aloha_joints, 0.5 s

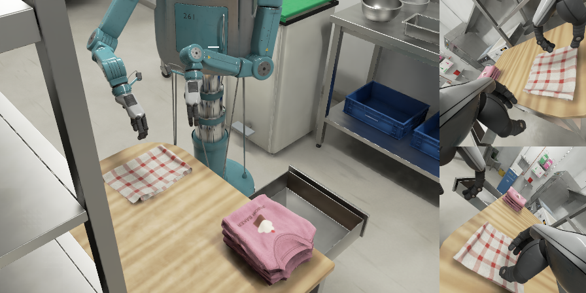R joints 32 29 -37 95 46 -63 -10, 493 -134 930, 2 2 -100, 70 71 3, 38, tips 15 21 124, 21 73 125, 4 73 125. L joints 17 1 -53 108 -26 -102 64, 380 24 928, 2 0 -100, -94 -34 -2, 37, tips 15 -21 124, 21 -73 125, 4 -73 125. Torso joints 416. Base. Camera 1651 384 1848, -77 -16 -62, -20 98 0
[0.289, 0.009, -0.921, 1.890, -0.449, -1.786, 1.122, 0.39, 0.015, -0.021, 0.124, 0.021, -0.073, 0.125, 0.004, -0.073, 0.125, 0.558, 0.502, -0.653, 1.663, 0.807, -1.102, -0.180, 0.39, 0.015, 0.021, 0.124, 0.021, 0.073, 0.125, 0.004, 0.073, 0.125, 0.416, 0.000, 0.000, 0.000]

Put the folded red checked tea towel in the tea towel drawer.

[0.289, 0.010, -0.921, 1.891, -0.448, -1.786, 1.122, 0.39, 0.015, -0.021, 0.124, 0.021, -0.073, 0.125, 0.004, -0.073, 0.125, 0.558, 0.501, -0.654, 1.664, 0.805, -1.102, -0.178, 0.39, 0.015, 0.021, 0.125, 0.021, 0.073, 0.125, 0.004, 0.073, 0.125, 0.416, 0.040, -0.132, 0.184]
